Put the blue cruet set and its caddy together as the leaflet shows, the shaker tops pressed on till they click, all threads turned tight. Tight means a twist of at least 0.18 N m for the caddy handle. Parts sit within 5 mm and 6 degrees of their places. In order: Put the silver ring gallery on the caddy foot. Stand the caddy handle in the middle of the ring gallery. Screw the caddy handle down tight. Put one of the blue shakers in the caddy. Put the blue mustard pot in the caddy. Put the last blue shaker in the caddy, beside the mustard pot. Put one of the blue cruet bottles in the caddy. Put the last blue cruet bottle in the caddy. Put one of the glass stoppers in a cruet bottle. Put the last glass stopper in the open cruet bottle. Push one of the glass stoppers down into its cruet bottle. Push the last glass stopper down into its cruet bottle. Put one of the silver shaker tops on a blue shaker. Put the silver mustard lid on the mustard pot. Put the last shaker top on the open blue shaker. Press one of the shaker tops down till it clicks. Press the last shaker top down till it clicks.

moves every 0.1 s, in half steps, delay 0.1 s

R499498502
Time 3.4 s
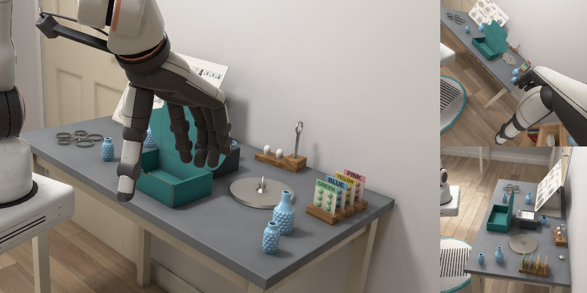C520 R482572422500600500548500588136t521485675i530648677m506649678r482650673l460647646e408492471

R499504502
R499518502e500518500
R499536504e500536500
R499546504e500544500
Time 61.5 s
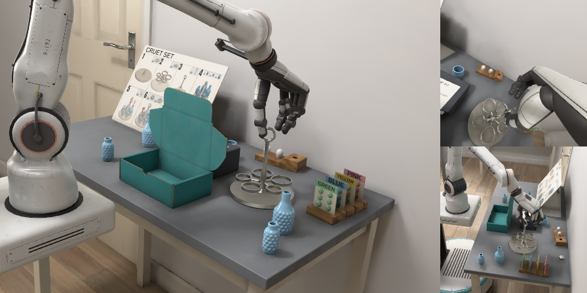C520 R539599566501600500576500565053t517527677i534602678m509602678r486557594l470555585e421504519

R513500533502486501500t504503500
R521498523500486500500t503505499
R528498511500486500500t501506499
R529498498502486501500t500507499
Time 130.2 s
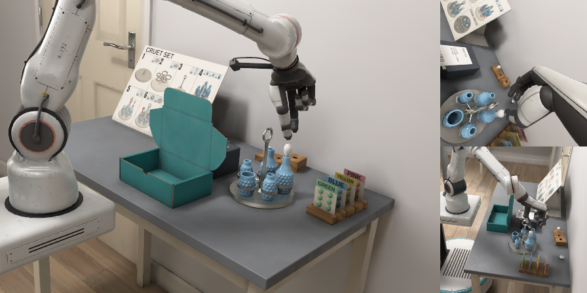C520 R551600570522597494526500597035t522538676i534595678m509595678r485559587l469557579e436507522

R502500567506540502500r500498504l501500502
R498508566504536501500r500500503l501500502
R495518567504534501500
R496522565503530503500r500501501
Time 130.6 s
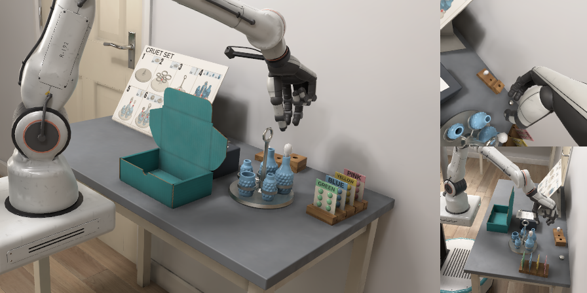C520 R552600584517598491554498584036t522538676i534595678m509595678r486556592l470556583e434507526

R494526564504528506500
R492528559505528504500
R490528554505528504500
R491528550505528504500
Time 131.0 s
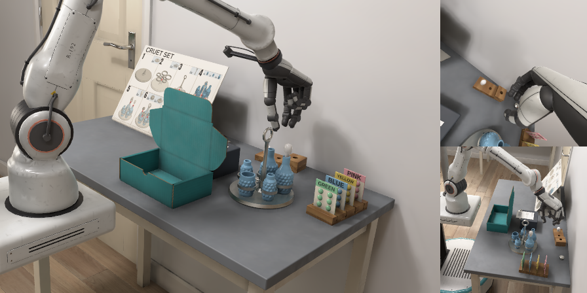C520 R551605598510599490571499570036t522538676i534595678m509595678r486557593l470556584e437509531

R493528546505530504500
R492528542507532505500
R492526542507532503500
R492528542506534502500
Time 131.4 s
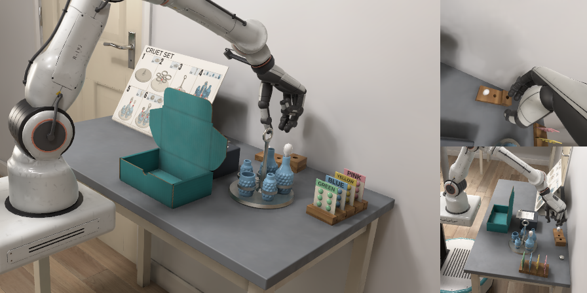C520 R549612609504600493586500552036t522538676i534595678m509595678r486557593l470556584e440511538

R491530546506538500500
R491532546508538501500
R490530541508534501500
R493526534506530500500
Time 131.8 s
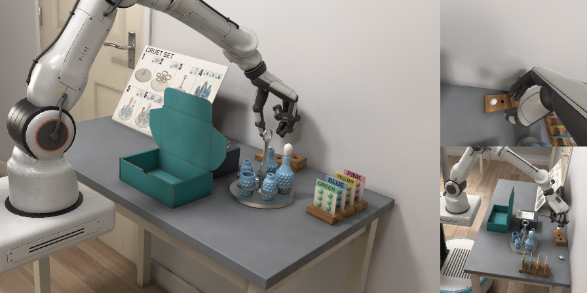C520 R547619619501600497596500527036t522538676i534595678m509595678r486557593l470556584e442515545

R495524517503518499500
R496522505
R499512497500500500500
hold
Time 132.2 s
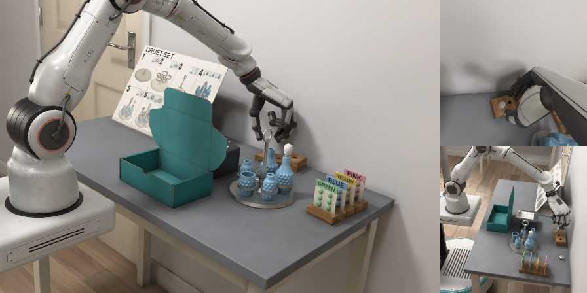C520 R546624624500600500599500513036t522538676i534595678m509595678r486557593l470556584e444518550

hold
hold
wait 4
R500508506
R499520514
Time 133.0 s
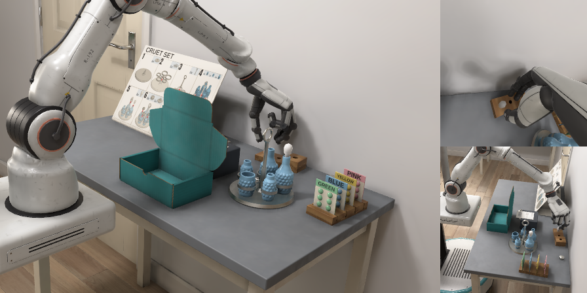C520 R546625623500600500599500513036t522538676i534595678m509595678r486557593l470556584e444518550

R499530514
R498532510
R499528504
R497520501
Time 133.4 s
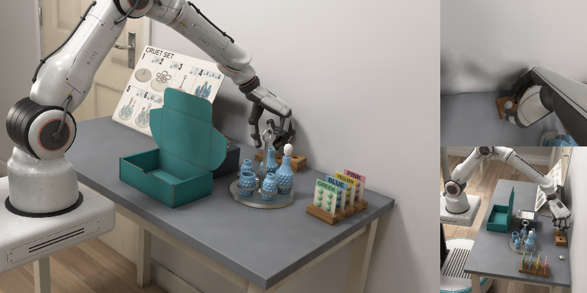C520 R546632627500600499599500513036t522538676i534595678m509595678r486557593l470556584e446521553

R498508499
hold
R501498498
hold
Rt500502500i499498500m500498500
Rt500504500i499496500m500495500
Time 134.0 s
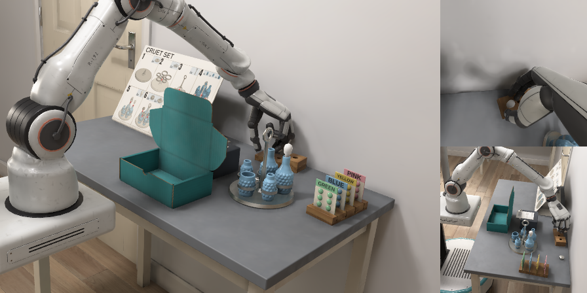C520 R546634627500600500599500513036t522538676i534595678m509595678r486557593l470556584e447522554

Rt500504500i500496500
Rt500504500i500496500m500495500
Rt500504500i500496500m500495500
Ri500496500m500495500
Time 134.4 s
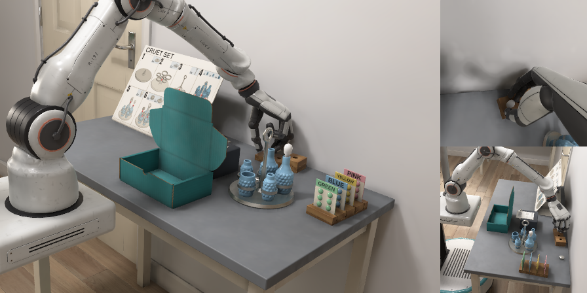C520 R546634627500600500599500513027t522542676i534591678m509590678r486557593l470556584e447522554

Rt499503500i500496500m500495500
Rt499504500i500496500m500495500
Ri500495500m500495500
Rt500499500i500495500m500501500
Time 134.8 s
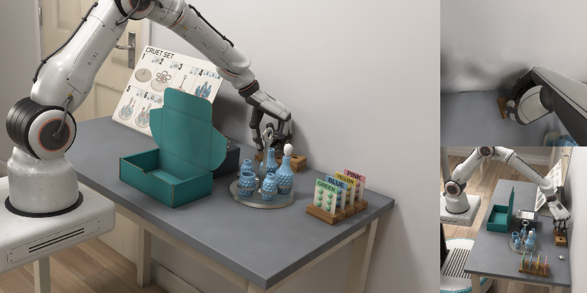C520 R546634627500600500599500513017t521546677i534585678m509584678r486557593l470556584e447522554

Ri500495500m500501500
Rt500502500i500499500m500499500
Rt501509498i499498499m500495498r500500499l500500499
Rt501514496i499497498m500493497r500500496l501500496
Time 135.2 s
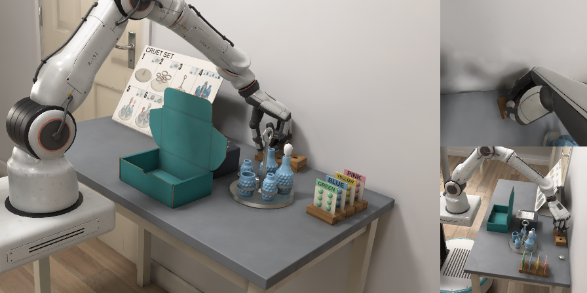C520 R546634627500600500599500513016t521544677i534581678m509584678r486557593l470556584e447522554

Rt501511497m500495498
Rt501511497i499495498m500494498r500500496l501501496
R499494497t501513496i499494498m499493497r500500496l501501496
R499482497r500500496
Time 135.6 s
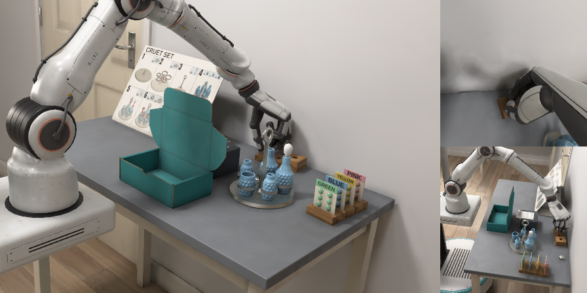C520 R546634627500600500599500513013t522547676i534582678m509583678r486557589l470556580e447522554

R499468497r499501496l500501497
R498460495500498500500r499501496l500501497
R497458486500494500500
R496454466500484500500t501513496r500501497l500501497
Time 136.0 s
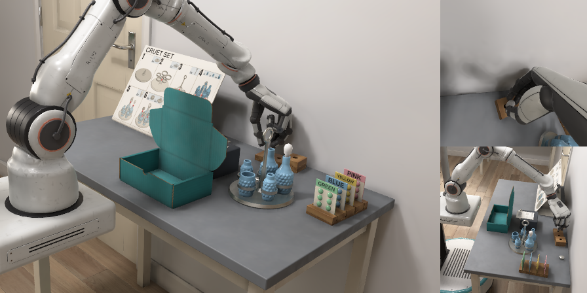C520 R546629626500600500599500514013t522548676i534582678m508582678r486557584l470558576e445520553

R496450445500474500500i499493498m500492497
R496446428501470503500t501515496r500502498l500501498
R495446421501472503500t501517495i498492497m500491496
R495448414500474500500t501518495r499502499
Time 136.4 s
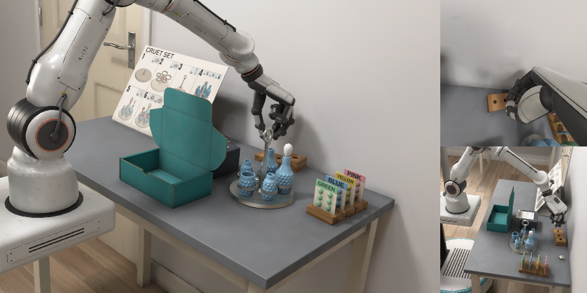C520 R545618616500600500595500530012t522548676i534581678m509582678r486558581l469559573e440513542

R494450412500478500500r499502499
R491454408501480503500
R486458409501480503500
R484460408499480502500
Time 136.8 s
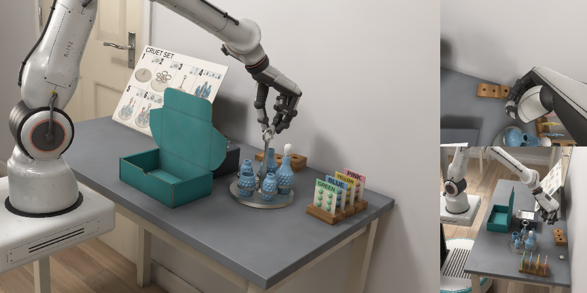C520 R544609600501600500589499545012t522548676i533581677m509582678r485560580l469559572e432507530

R486462411499482502500
R489470423499484502500
R495480442499488502500
R497494464499492504500
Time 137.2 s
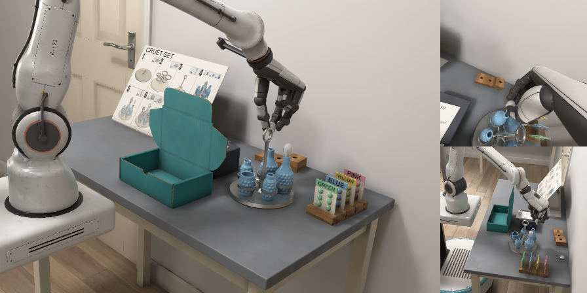C520 R541600579501600501581499558012t522548676i533581677m509582678r485561580l469559572e424504522

R496504483
R498506493
R499502497
hold
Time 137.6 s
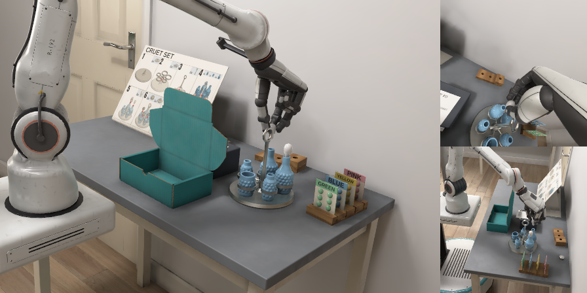C520 R541600574500600500579500561012t522548676i533581677m509582678r485561580l469559572e423504521

hold
hold
R499512502497500501500
R501524503495500502500
R501528503
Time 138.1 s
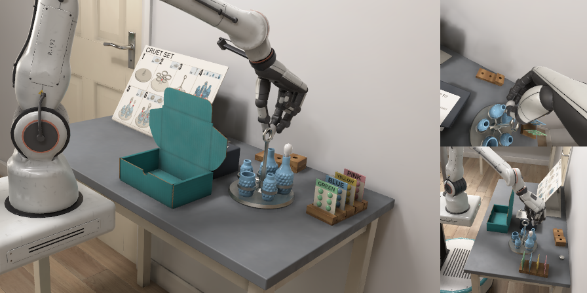C520 R541601574499600499579501561012t522548676i533581677m509582678r485561580l469559572e424504521

R502522501497500501500
R500516500
R502510501
R503504499
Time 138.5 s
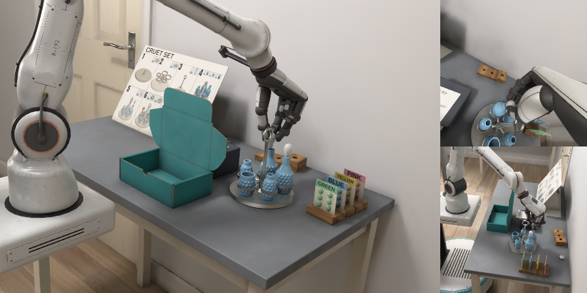C520 R541607574498600497579504561012t522548676i533581677m509582678r485561580l469559572e427505522

R503504499
R501504498
R500504500t500517495
R498506499
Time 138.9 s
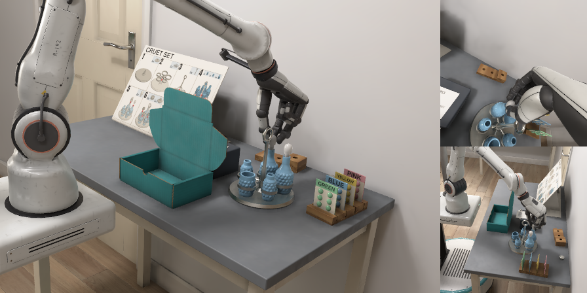C520 R542608574498600497579504561012t522548676i533581677m509582678r485561580l469559572e428505523

R498508499
hold
hold
R498502499t500513496i499495498m500493497
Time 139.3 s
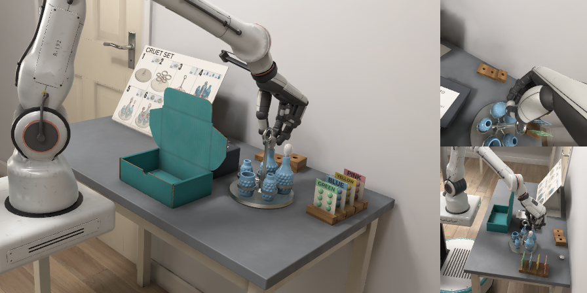C520 R542609574498600497579503561012t521548676i533581677m509582678r485561580l469559572e428505523

R498500499t500505499i500498500m500498499
Rt500499500i500501500m500501500
R498496499t500499500i500501500m500501500
R498484499t500498500i500502500m500502500
R498466499t500498500i500502500m500502500
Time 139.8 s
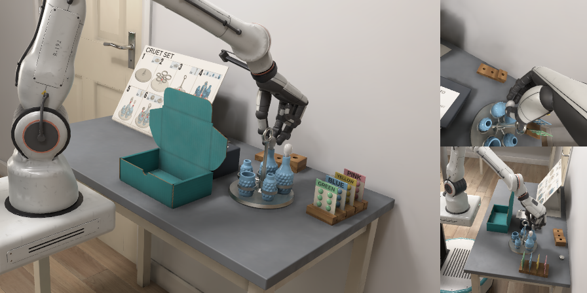C520 R542608574498600497579504561016t521546677i534583678m509584678r485561580l469559572e428505523

R496444500503500499500t500495500i500506500m500507500r500499502l500499502
R494438500505500498500t500495500i500508500m500508500r500498506l500500504
R496458500t500496500i500507500r500498505l500498504
Rm500503500r500498509l501497508
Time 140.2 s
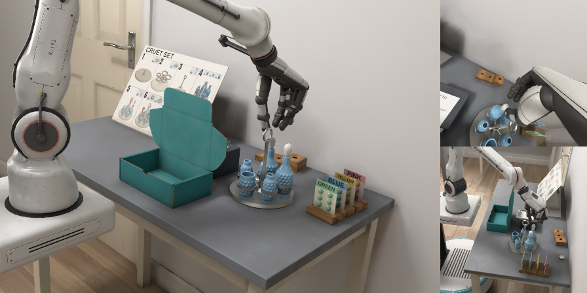C520 R541597575499600499579501561028t521541677i534590678m509591678r486559584l468559575e424504521

R500500500i500502500
Rr500499506l500501504
Ri500502501r500500502l501500502
Rt521508500i501516502m500508502r500500502
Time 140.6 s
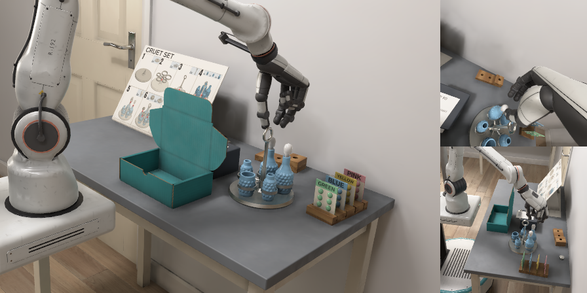C520 R541597575499600499579501561032t521540677i534593678m509593678r486557592l469557582e424504521

Rt555532489i503550498m500541507r500499523l501497510
Rt569559467i504585478m499586495r495535569l495510543
Rt548576446i502586461m498599473r488609567l483558563
Rt502578439i500549470m497576460r490638522l470607532
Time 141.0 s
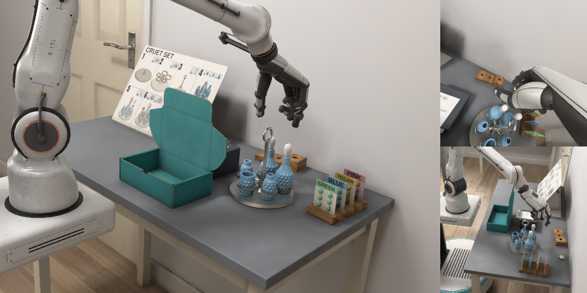C520 R541597575499600499579501561058t590584656i538665668m509662681r483572648l471560615e424504521

Rt483550460i499518485r495602479l479603491
Rt486519486i500508492m499508493l492549481
Rt497498504i496491509m499487512r500512488l499512490
Rt498479515i487449534m498439531r501474516l500493506
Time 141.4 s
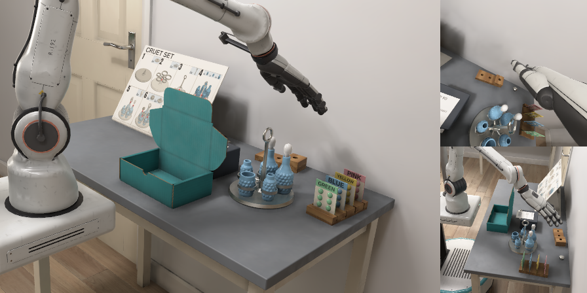C520 R541597575499600499579501561040t584645606i537700642m506713649r475699645l442666629e424504521

Rt484460519i487401539m500376507r506399520l509449519
Rt465446510i494388519m503372452r510364472l522399495
Rt446444492i501423500m504421428r509399433l523405453
R498498499t451445490i501469495r504463436l506448444
